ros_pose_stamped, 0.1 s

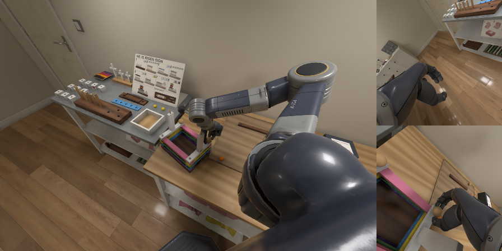R 389 -361 123, -17 10 -98, 28 -95 -15, 28, tips 15 25 124, 24 68 125, 6 69 125, -10 41 57, -22 41 51. L 386 410 251, 0 0 -100, -99 -17 0, 32, tips 15 -23 124, 23 -70 125, 7 -70 125, -10 -40 66, -22 -39 59. Base. Head -34 46. Camera 99 -45 652, 57 -39 -72, -56 -83 0
right_pose: {position: {x: 0.3892, y: -0.3606, z: 0.1231}, orientation: {x: -0.984, y: -0.148, z: 0.076, w: 0.063}}
right_gripper: {position: 0.0280}
right_thumb: {thumb_x: 0.0154, thumb_y: 0.0254, thumb_z: 0.1241}
right_index: {index_x: 0.0237, index_y: 0.0681, index_z: 0.1251}
right_middle: {middle_x: 0.0059, middle_y: 0.0687, middle_z: 0.1251}
right_ring: {ring_x: -0.0101, ring_y: 0.0414, ring_z: 0.0573}
right_little: {little_x: -0.0220, little_y: 0.0410, little_z: 0.0513}
left_pose: {position: {x: 0.3857, y: 0.4105, z: 0.2509}, orientation: {x: 0.765, y: -0.644, z: 0.001, w: 0.000}}
left_gripper: {position: 0.0317}
left_thumb: {thumb_x: 0.0151, thumb_y: -0.0235, thumb_z: 0.1245}
left_index: {index_x: 0.0233, index_y: -0.0698, index_z: 0.1250}
left_middle: {middle_x: 0.0065, middle_y: -0.0704, middle_z: 0.1251}
left_ring: {ring_x: -0.0098, ring_y: -0.0402, ring_z: 0.0658}
left_little: {little_x: -0.0217, little_y: -0.0391, little_z: 0.0592}
base: {forward: 0.0000, left: 0.0000, turn_left: 0.000}
head: {pan: -0.600, tilt: 0.804}

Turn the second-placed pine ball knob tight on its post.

right_pose: {position: {x: 0.3884, y: -0.3608, z: 0.1225}, orientation: {x: -0.924, y: -0.370, z: 0.084, w: 0.045}}
right_gripper: {position: 0.0286}
right_thumb: {thumb_x: 0.0155, thumb_y: 0.0247, thumb_z: 0.1242}
right_index: {index_x: 0.0237, index_y: 0.0685, index_z: 0.1251}
right_middle: {middle_x: 0.0060, middle_y: 0.0686, middle_z: 0.1251}
right_ring: {ring_x: -0.0101, ring_y: 0.0410, ring_z: 0.0622}
right_little: {little_x: -0.0215, little_y: 0.0401, little_z: 0.0558}
left_pose: {position: {x: 0.3858, y: 0.4100, z: 0.2507}, orientation: {x: 0.765, y: -0.644, z: 0.000, w: 0.000}}
left_gripper: {position: 0.0322}
left_thumb: {thumb_x: 0.0152, thumb_y: -0.0232, thumb_z: 0.1243}
left_index: {index_x: 0.0233, index_y: -0.0699, index_z: 0.1250}
left_middle: {middle_x: 0.0065, middle_y: -0.0707, middle_z: 0.1252}
left_ring: {ring_x: -0.0099, ring_y: -0.0401, ring_z: 0.0658}
left_little: {little_x: -0.0210, little_y: -0.0389, little_z: 0.0584}
